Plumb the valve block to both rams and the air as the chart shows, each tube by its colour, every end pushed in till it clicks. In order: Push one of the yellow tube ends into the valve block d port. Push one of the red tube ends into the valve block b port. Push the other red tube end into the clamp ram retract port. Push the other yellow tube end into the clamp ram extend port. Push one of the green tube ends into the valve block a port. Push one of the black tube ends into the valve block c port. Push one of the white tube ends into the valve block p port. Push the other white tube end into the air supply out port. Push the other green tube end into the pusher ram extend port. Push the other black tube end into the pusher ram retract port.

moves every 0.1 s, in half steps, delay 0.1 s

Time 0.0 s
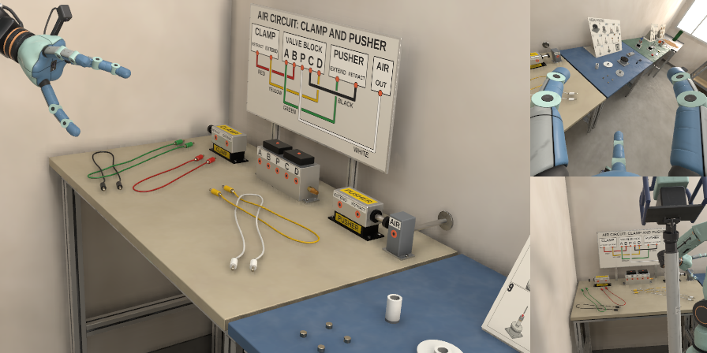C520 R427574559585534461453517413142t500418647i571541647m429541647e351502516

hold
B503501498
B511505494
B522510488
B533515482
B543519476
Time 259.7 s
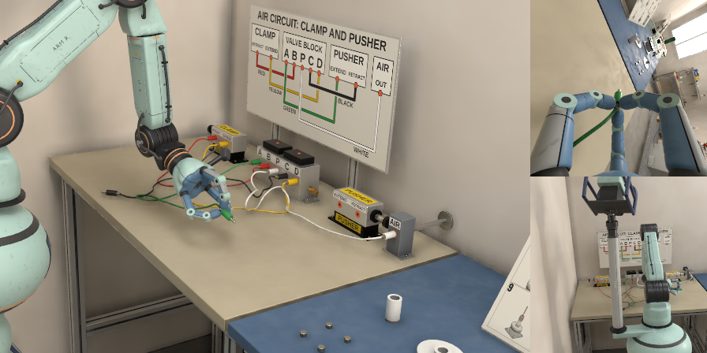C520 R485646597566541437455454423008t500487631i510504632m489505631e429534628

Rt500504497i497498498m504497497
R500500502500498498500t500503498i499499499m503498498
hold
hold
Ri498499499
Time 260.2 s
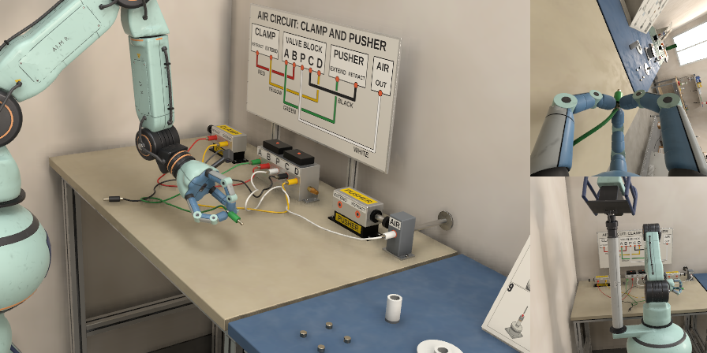C520 R487646595568541439457455422008t500487631i510504632m489505632e430534626

hold
R514500503498492500500
R535500510498476498500
R551500515496466496500
R555500516496462496500
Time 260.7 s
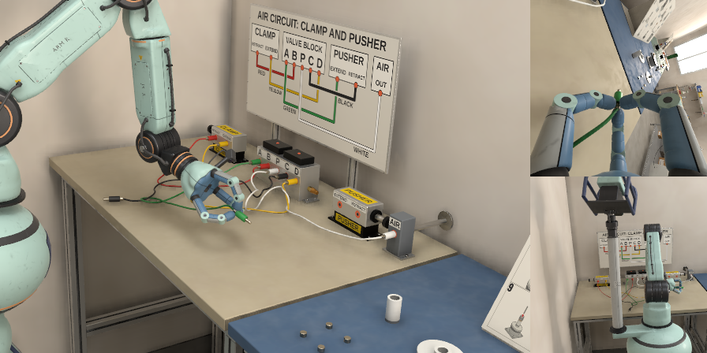C520 R492646597575539447466454418008t500487631i510505632m489505632e431535625

R554498518496460496500t500504498i497498498m504497497
R552496520499458494500t500504497i496498497m505496496
R548496521499460492500i495498497
R544494521497460492500
R542492525497460492500
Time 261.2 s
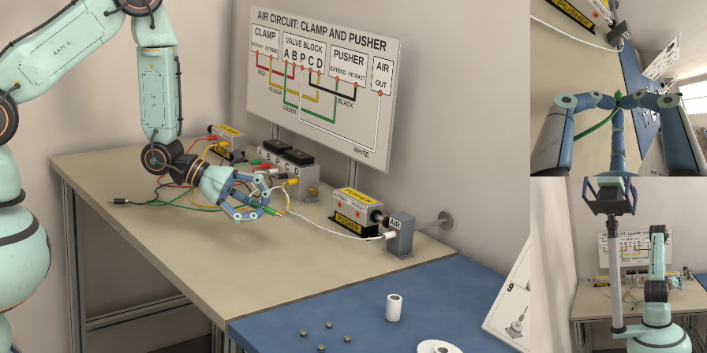C520 R506645603591534475494453412008t500487631i510505632m489505632e436537618

R539492526499460490500
R539496528499460488500
R539500530499462488500
R541504534501462488500
R544510537503462488500
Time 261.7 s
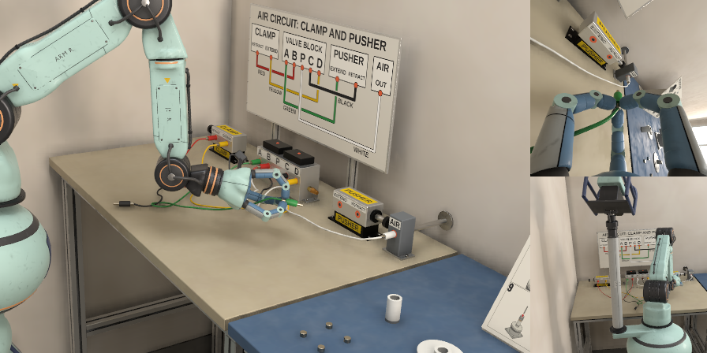C520 R517644612597525508520451415008t500487631i510505632m489505631e442541610

R552518544503460488500
R557528548503460488500
R559536550503464490500t500505498i493497495m508497495
R557538546503468492500
R550534539503474492500
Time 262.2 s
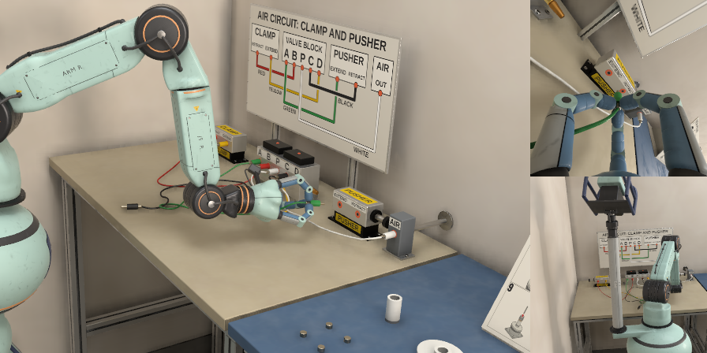C520 R531651626590515540542451424008t500487631i510505632m489505632e451555603

R539528530505480494500
R524518521502486496500
hold
R502502502i493497496m507497496
R500500500t500503498i494497497m506498497
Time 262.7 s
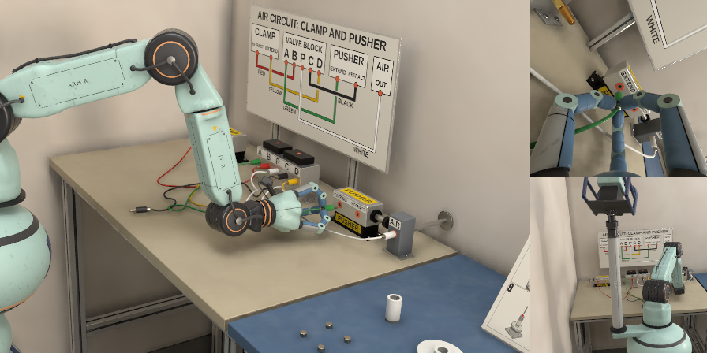C520 R538656632585510552550450429008t500488632i510505632m489505632e456566602

hold
R502498504502500500500i494497496
R505496511504500496500t500504498
R507496511
R509498507
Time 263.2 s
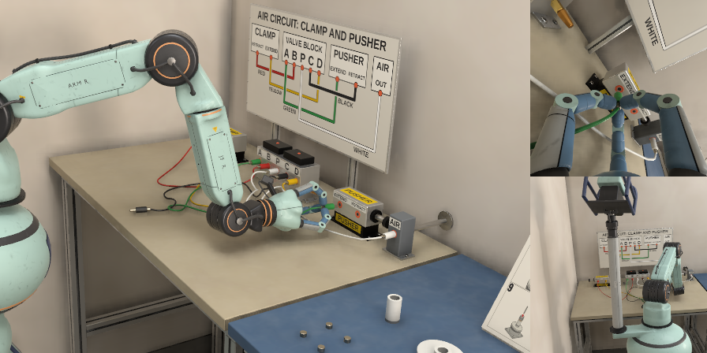C520 R539656634585508552549451428008t500488632i510505633m489505632e456567602

R508500501500500498500
R506502501
R504502500
R504502500
R506500501
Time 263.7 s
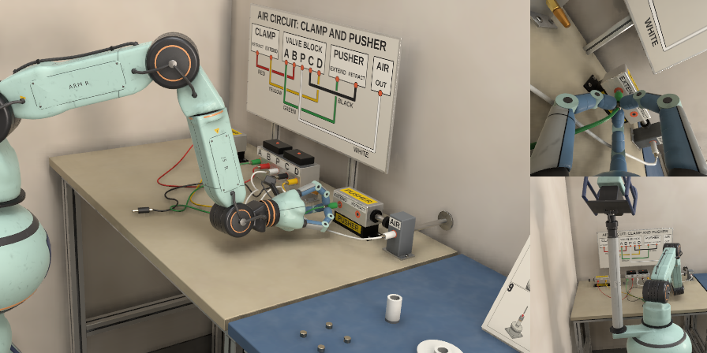C520 R540655634585507552549451428008t500488632i510505632m489506632e457568603

R506500503
Rm507497496
Rt500505497i493496495m508496495
Ri492496495m509496495
Rm509496494
hold
R504500502t500508494i488494491m513494491
R508500505500498500500t500509494i487493490m514493490
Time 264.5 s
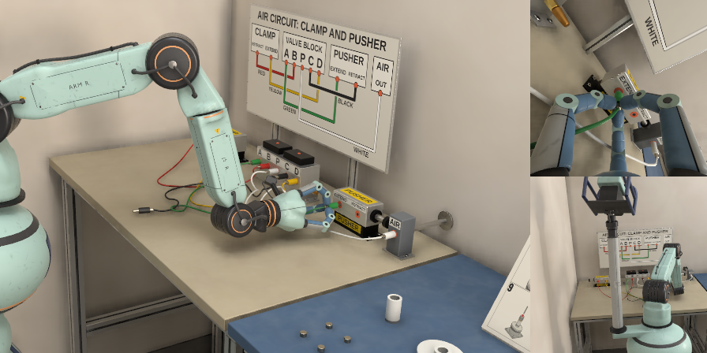C520 R541656634585507552549451428008t500488632i510505632m489506632e457569603

R510502505502498498500
R511502507
R509500507t500510494
R509498507
hold
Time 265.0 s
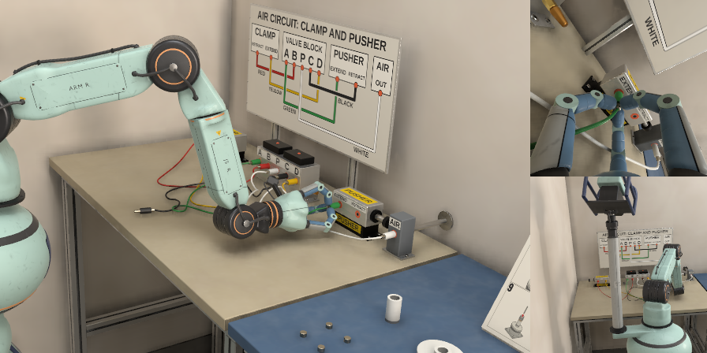C520 R542656635585506553549451428008t500488632i510505632m489506632e457570603

hold
R511498507t500512492i484491487m517491487
R513498509t500517487i478487479m523487478
R515500510t500518486i477487477m524487477
R519500512
R519500512i476486477
